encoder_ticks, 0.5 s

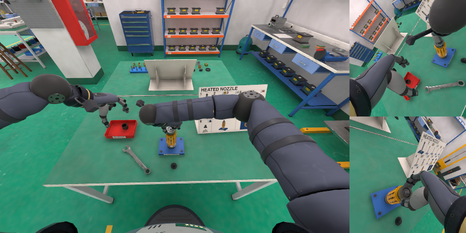R joints 83 3 -99 92 57 -108 136, 497 21 183, 0 0 -100, 68 -73 0, 39, tips 16 19 124, 24 73 125, 7 74 125, -10 43 56, -22 42 51. L joints 86 74 -80 127 78 -62 26, 466 240 309, 0 0 -100, -87 49 0, 80, tips 15 1 125, 24 -94 126, 6 -94 125, -10 -41 67, -21 -39 60. Torso joints 775. Base. Head 0 48. Camera 129 1 685, 67 0 -74, 0 -100 0
2989,2078,920,3095,2695,820,3590,39,16,19,124,24,73,125,7,74,125,-10,43,56,-22,42,51,3030,2889,1140,3489,2931,1340,2347,80,15,1,125,24,-94,126,6,-94,125,-10,-41,67,-21,-39,60,775,0,0,2048,2048,2594

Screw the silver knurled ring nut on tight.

3014,2028,893,3009,2803,794,3726,47,16,15,125,24,78,125,7,78,125,-10,43,55,-21,42,51,3028,2891,1139,3489,2931,1343,2345,80,15,1,125,24,-94,126,6,-95,125,-10,-41,67,-21,-39,59,776,0,0,2048,2048,2594
